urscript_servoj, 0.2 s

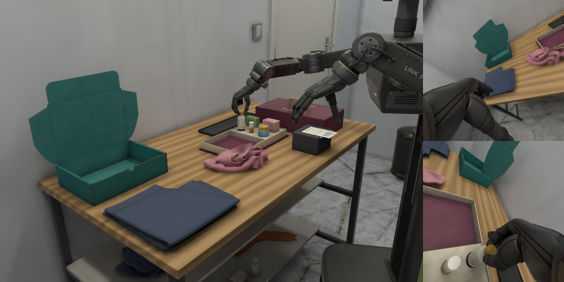R joints 70 42 -75 93 53 -62 40, 609 -153 911, 0 0 -100, 97 26 0, 13, tips 13 24 104, 20 49 106, 5 50 105, -8 35 48, -18 35 43. L joints -66 68 95 125 90 -81 14, 345 453 1087, 0 0 -100, -100 0 0, 81, tips 13 10 103, 18 -89 104, 3 -90 105, -11 -90 102, -24 -88 86. Torso joints 700. Base. Camera 420 1355 1376, 19 -91 -36, -98 -20 -3
servoj([1.2258, 0.7296, -1.3072, 1.6298, 0.9257, -1.0876, 0.6900]) # right
rq_move(213) # right
set_thumb([0.013, 0.024, 0.104]) # right
set_index([0.020, 0.049, 0.106]) # right
set_middle([0.005, 0.050, 0.105]) # right
set_ring([-0.008, 0.035, 0.048]) # right
set_little([-0.018, 0.035, 0.043]) # right
servoj([-1.1475, 1.1912, 1.6507, 2.1884, 1.5660, -1.4156, 0.2415]) # left
rq_move(0) # left
set_thumb([0.013, 0.010, 0.103]) # left
set_index([0.018, -0.089, 0.104]) # left
set_middle([0.003, -0.090, 0.105]) # left
set_ring([-0.011, -0.090, 0.102]) # left
set_little([-0.024, -0.088, 0.086]) # left
set_torso([0.700])
set_base([0.000, 0.000, 0.0000])

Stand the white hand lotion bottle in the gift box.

servoj([1.2113, 0.7326, -1.3097, 1.6314, 0.9089, -1.0719, 0.6965]) # right
rq_move(255) # right
set_thumb([0.015, 0.041, 0.099]) # right
set_index([0.018, 0.039, 0.102]) # right
set_middle([0.005, 0.042, 0.102]) # right
set_ring([-0.008, 0.035, 0.047]) # right
set_little([-0.018, 0.034, 0.044]) # right
set_base([0.000, 0.000, 0.0002])
